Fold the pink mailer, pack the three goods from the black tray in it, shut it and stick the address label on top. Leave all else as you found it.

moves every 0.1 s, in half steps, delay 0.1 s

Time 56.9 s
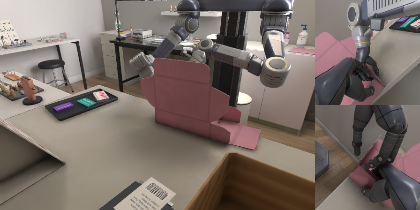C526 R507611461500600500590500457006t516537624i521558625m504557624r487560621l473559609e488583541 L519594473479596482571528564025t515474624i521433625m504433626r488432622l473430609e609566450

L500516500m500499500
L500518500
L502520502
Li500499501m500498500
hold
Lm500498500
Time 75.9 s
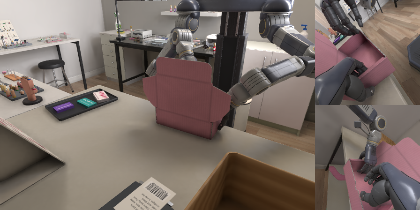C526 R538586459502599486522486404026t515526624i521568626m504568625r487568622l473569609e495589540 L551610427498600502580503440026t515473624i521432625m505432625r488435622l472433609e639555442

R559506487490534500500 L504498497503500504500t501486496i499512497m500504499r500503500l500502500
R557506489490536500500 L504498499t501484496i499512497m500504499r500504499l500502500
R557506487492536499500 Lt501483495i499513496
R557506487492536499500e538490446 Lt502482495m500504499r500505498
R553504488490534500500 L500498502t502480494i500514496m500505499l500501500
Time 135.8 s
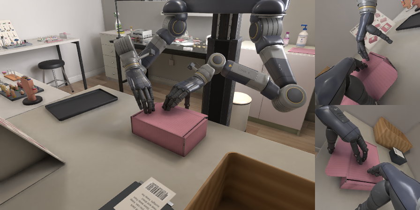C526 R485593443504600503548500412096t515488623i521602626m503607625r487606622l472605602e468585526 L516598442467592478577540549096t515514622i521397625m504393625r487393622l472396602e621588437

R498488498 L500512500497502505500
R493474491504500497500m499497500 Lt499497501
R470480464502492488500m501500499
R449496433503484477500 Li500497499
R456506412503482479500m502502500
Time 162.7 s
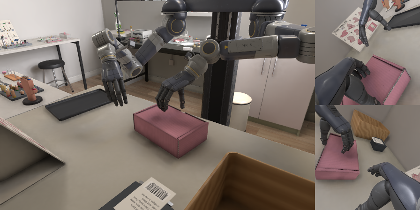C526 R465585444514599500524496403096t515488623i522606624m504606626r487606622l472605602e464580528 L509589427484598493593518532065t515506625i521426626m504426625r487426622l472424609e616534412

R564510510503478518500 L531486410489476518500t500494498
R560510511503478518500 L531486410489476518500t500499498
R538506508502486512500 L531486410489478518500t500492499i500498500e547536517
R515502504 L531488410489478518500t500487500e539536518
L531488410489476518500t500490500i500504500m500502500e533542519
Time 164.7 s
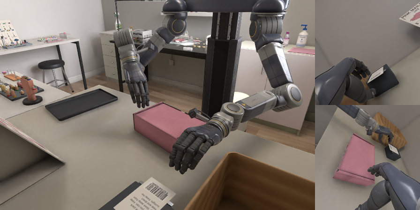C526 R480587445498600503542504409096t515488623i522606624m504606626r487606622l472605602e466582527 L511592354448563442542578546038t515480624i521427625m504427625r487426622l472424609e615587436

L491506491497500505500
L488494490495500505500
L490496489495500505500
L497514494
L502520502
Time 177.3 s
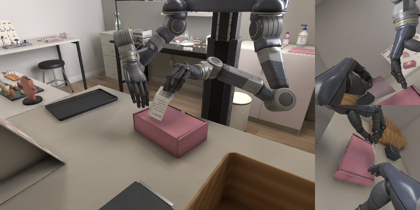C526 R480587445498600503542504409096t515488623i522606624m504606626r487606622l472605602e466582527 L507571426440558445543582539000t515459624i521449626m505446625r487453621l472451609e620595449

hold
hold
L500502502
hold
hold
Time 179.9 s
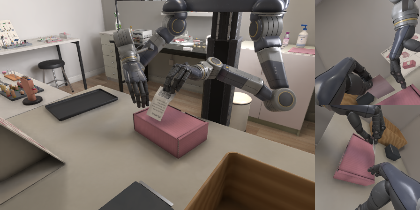C526 R480587446498600503542504409096t515488623i522606624m504606626r487606622l472605602e466582527 L507571426440558445543582539000t515459624i521449626m505447624r487454621l472451609e620595449

hold
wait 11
L504516501505496505500
L509534505507492509500
L514536510505492507500
L516532514e519506519
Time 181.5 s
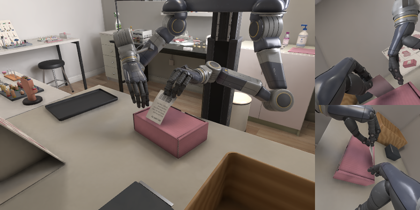C526 R480587446498600503542504409096t515488623i522606624m504606626r487606622l472605602e466582527 L508576427439557445538582543000t515459624i521449626m505447624r487454621l472451609e621598454

L516534514504500499500
L516534514505500495500
L516532514507500493500
R506498497 L514532512508500489500
R529500479500504500500 L511534508512500486500
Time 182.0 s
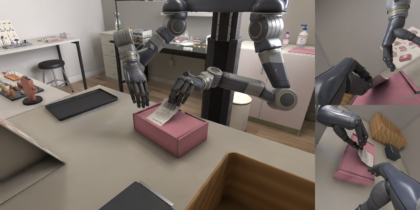C526 R480587445498600503542504409096t515488623i522606624m504606626r487606622l472605602e466582527 L512586430442561447540579547000t515459624i521449626m505447624r487454621l472451609e627598457

R552504458500510500500 L509532507510500488500
R564508442 L507520505507500493500
R560514440e509490454
R537520464e507496477 Lt501488496m500503498r501503498
R513520490
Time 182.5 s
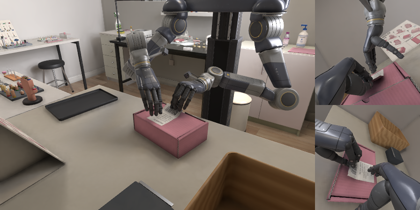C526 R494590433498600504538504408096t515488623i522606624m504606626r487606622l472605602e468580517 L513591432446569451546572552000t516460624i521449626m505448624r487452622l472451609e628597456

R502522502 L500500500
R499520504
R501516504
hold
Rm499499501 Lm499502499r501504498
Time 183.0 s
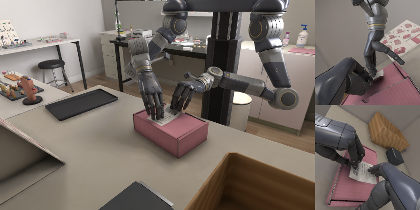C526 R494593432499600501538501408096t515488623i522606624m504607625r487606622l472605602e470582518 L513591432446569451546572552000t516460624i521449626m505448624r487452622l472451609e628597456

hold
hold
Lt501491497i500505498m500501500r501503499
Lt500497499i500502499r500501500
Lt500501500i500499500m500499500r500499500l500499500
Lt500502500i500498500m500498500r500497500l500497500
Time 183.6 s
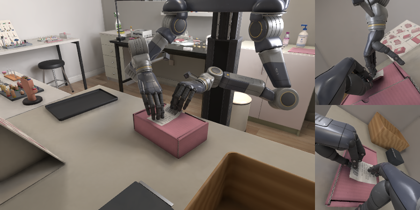C526 R495593432499600501538501408096t515488623i522606624m504606625r487606622l472605602e470583519 L513591432446569451546572552000t516461624i521449625m504448624r487452622l472451609e628597456

Lt500503500i500496500m500496500r500496500l500496500
Lt500504500i500495500m500495500r500495500l500495500
Lt499507500i500491500m500494501r500492499l500491500
Rm499500502 Lt499507500m500495501r501493499
Lt499506500r500492500
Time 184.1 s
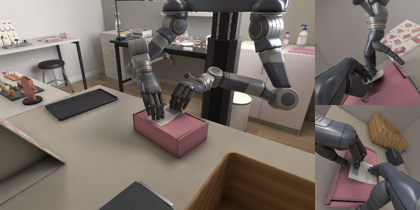C526 R495593432499600500538501408096t515488623i522606624m504606625r487606622l472605602e470583519 L513591432446569451546572552007t516465624i521443625m504443624r487446621l473444609e628598456

Lt499505500l500495500
hold
hold
hold
Lt499502500m500499501
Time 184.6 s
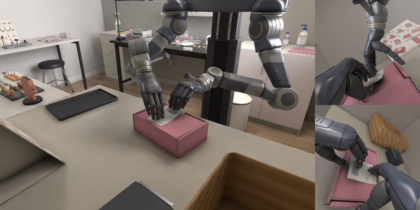C526 R495593432499600500539501408096t515488623i522606624m504606626r487606622l472605602e470583519 L513592432446569451545572552016t515470624i521438625m504439625r487439621l473436609e628598456

Rm499500500 Lt499500500
Lt500498500
hold
Rm500500501 Lt500497500
Lt500498500
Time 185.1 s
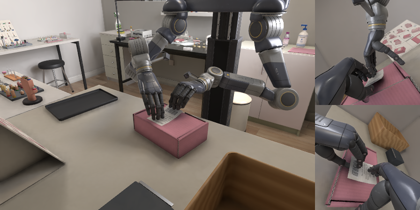C526 R495593432499600500538501408096t515488623i522606624m504606625r487606622l472605602e470583519 L513591432446569451546572552016t515470624i521438625m504438626r487439621l473436609e628598456

hold
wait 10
Rm499501501
hold
L500500498
hold
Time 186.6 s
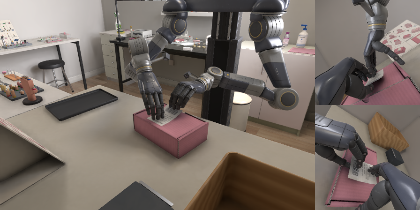C526 R495593432499600500538501408096t515488623i522606624m504606625r487606622l472605602e470583519 L513591432446569451546572552014t515468624i521438625m504438626r487439621l473436609e628598456

hold
hold
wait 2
Rm500500501 L507500507
L514498512
L518494513
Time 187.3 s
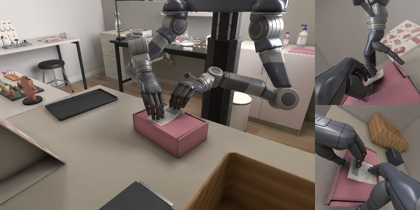C526 R495593432499600500538501408096t515488623i522606624m504606625r487606622l472605602e470583519 L514591433446569451546572552014t515468624i521438625m504438626r487439621l473436609e628597456

L519494515
L517498516
L518494513
L529474506
R500508502 L540456496
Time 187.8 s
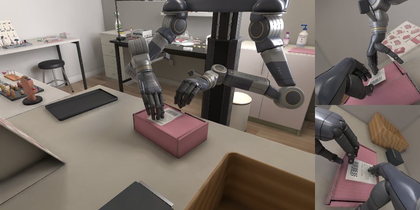C526 R495593432499600500538501408096t515488623i522606624m504606625r487606622l472605602e470583519 L519589436446569451545572552014t515468624i521438625m504438626r487439621l473436609e632595454

R500490502 L550462472
R505470507 L557474449
R528466524 L559480438
R545480542m500500499 L562480440
R533508533 L562478442
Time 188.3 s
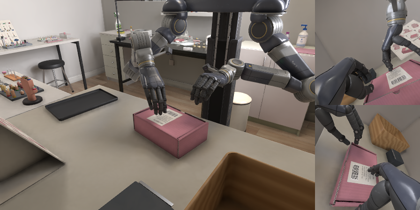C526 R498588435499600503538503408096t515488623i522606624m504607626r487606622l472605602e469581517 L534581424446569451546572552014t515468624i521438625m504438626r487439621l473436609e647584448

R512530514 L556480443
R500534502 L533488465
R500528500
R498514502
R499508504
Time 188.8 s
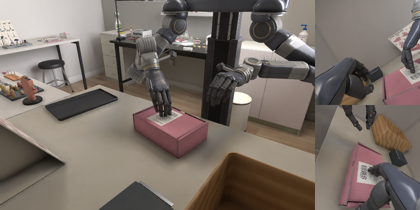C526 R501594438499600502538502408096t515488623i522606624m504606624r487606622l472605602e472586521 L543578415446569451546572552014t515468624i521438625m504438626r487438621l473436609e662571449

R500488502
R505468505
R528466526e489486492
R547482545
R536508535
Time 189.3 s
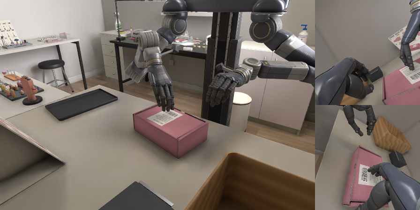C526 R505589442498600503538504408096t515488623i522606624m504607625r487606622l472605602e471584519 L543578415446569451546572552014t515468624i521438625m504438626r487438621l473436609e661571449

R512528514
R500532502
R500528500
R500516502
R501512504
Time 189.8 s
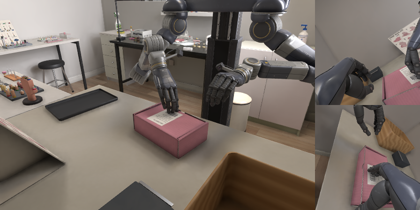C526 R508594445499600502538502408096t515488623i522606624m504606624r487606622l472605602e475588524 L543578415446569451546572552014t515468624i521438625m504438626r487438621l473436609e661571449

hold
Rm501499502
L500500500
R500506502 L502498500t500503500i500497500m500497499r500496500l500497500
R500486502 L509494493t500512500i500489500m500488499r501490500l500488500
R497460505 L516488483t500515500i500485500m501487500r500485500l500486500
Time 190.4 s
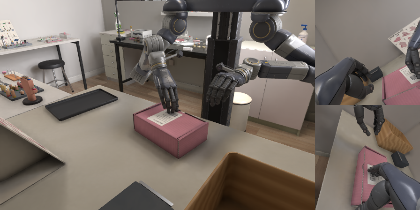C526 R508594445499600501538501408096t515488623i522606624m504606625r487606622l472605602e475589525 L543578415446569451546572552015t515468624i521438625m504438626r487438621l473436609e661571449

R474452530 L517484481m500488500r500489500
R449460563m500500499 L520484483i500494500m500494500r500493500l500494500
R433468577e482498555 L520484485
R431470577e475490563 L518484483
R431468575e461474577 L519484481
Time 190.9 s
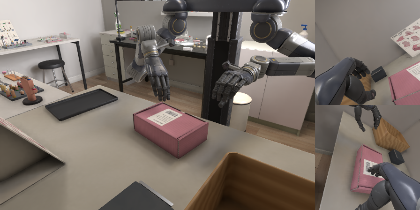C526 R499584456499600503538503408096t515488623i522606624m504606625r487606622l472605602e470586529 L548574410446569451546572552044t515483624i521423625m504423625r488423621l473421610e667564450

R434470573e457460586 L519488481
R459482549e473470561 L512492488
R487494518e489488522
hold
hold
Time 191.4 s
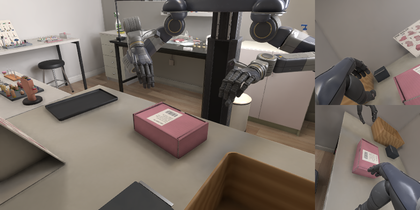C526 R486578470499600503538503408096t515488623i522606624m504606625r487606622l472605602e463580545 L552572406446569451546572552045t515483624i521423625m504423625r488423621l473420610e670559451

hold
R501498504
L501498504
L501498506
L501498504
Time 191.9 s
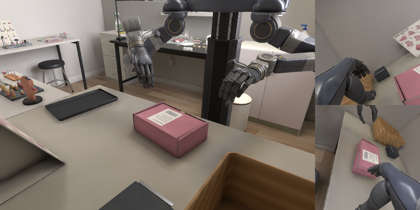C526 R486578470499600503538504408096t515488623i522606624m504606625r487606622l472605602e463580545 L552572406446569451546572552045t515483624i521423625m504423625r488423621l473420610e670559451

hold
hold
hold
hold
hold
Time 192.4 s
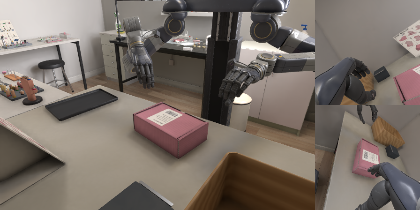C526 R486578470499600503538504408096t515488623i522606624m504606625r487606622l472605602e463580545 L552571406446569451546572552045t515483624i521423625m504423625r488423621l473420610e670559451

hold
hold
hold
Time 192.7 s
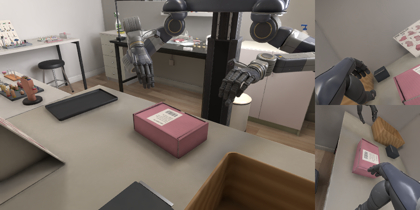C526 R486578470499600503538504408096t515488623i522606624m504606625r487606622l472605602e463580545 L552571406446569451546572552045t515483624i521423625m504423625r488423621l473420610e670559451

hold
hold
hold
hold
hold
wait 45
done
